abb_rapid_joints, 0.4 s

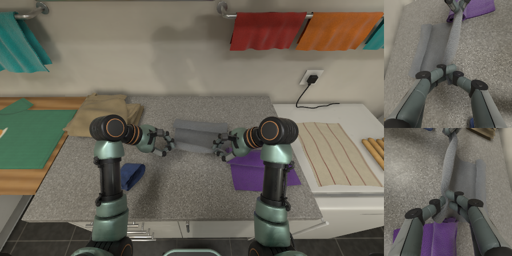R joints 7 -8 124 25 -110 7, 466 -93 255, 30 52 -80, 94 0 35, 0, tips 0 -11 146, 12 3 148, -12 8 146. L joints 9 -6 120 32 -106 8, 482 78 256, 29 -59 -75, -93 0 -36, 0, tips 0 5 144, 12 7 142, -12 -8 146. Torso joints 781. Base. Head 0 50. Camera 130 -1 778, 64 0 -77, 0 -100 0
T_ROB_R: MoveAbsJ [6.8,-7.8,124.5,25.4,-109.8,7.0], vmax, fine, tool0;
T_ROB_R: g_MoveTo 0.0;
T_ROB_R: Set_thumb [0.0,-11.3,145.8];
T_ROB_R: Set_index [11.5,3.0,147.7];
T_ROB_R: Set_middle [-11.5,7.7,146.5];
T_ROB_L: MoveAbsJ [8.5,-6.4,120.1,31.5,-105.7,7.9], vmax, fine, tool0;
T_ROB_L: g_MoveTo 0.0;
T_ROB_L: Set_thumb [0.0,5.0,144.3];
T_ROB_L: Set_index [11.5,7.5,141.7];
T_ROB_L: Set_middle [-11.5,-8.1,146.2];
Set_torso [781.0];
Set_base [0.0,0.0,0.0];
Set_head [-0.1,50.3];

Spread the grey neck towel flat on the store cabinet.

T_ROB_R: MoveAbsJ [13.2,-7.7,122.6,24.6,-110.1,7.4], vmax, fine, tool0;
T_ROB_R: Set_thumb [0.0,4.9,138.6];
T_ROB_R: Set_index [11.5,-12.0,140.0];
T_ROB_R: Set_middle [-11.5,-3.7,141.4];
T_ROB_L: MoveAbsJ [14.9,-6.5,117.6,31.3,-105.6,8.1], vmax, fine, tool0;
T_ROB_L: Set_thumb [0.0,-21.8,126.4];
T_ROB_L: Set_index [11.5,20.0,133.2];
T_ROB_L: Set_middle [-11.5,15.9,133.6];
Set_base [0.0,-0.1,0.0];
Set_head [-0.1,50.2];
